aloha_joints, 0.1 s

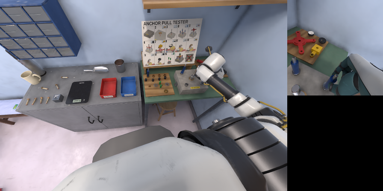R joints -8 61 106 20 -94 120, 371 -588 980, 26 -5 -96, -21 -98 -1, 7, tips 15 31 124, 16 61 126, 7 44 64, -10 42 58, -22 42 52. Torso joints 417. Base. Camera 57 -28 1505, 49 -15 -86, -30 -95 0
[-0.139, 1.056, 1.850, 0.350, -1.642, 2.093, 0.07, 0.015, 0.031, 0.124, 0.016, 0.061, 0.126, 0.007, 0.044, 0.064, -0.010, 0.042, 0.058, -0.022, 0.042, 0.052, 0.417, 0.000, 0.000, 0.000]

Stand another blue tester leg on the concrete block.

[-0.146, 1.063, 1.842, 0.354, -1.629, 2.095, 0.00, 0.016, 0.039, 0.122, 0.017, 0.053, 0.124, 0.007, 0.044, 0.064, -0.010, 0.041, 0.058, -0.022, 0.042, 0.052, 0.417, 0.000, 0.000, 0.000]
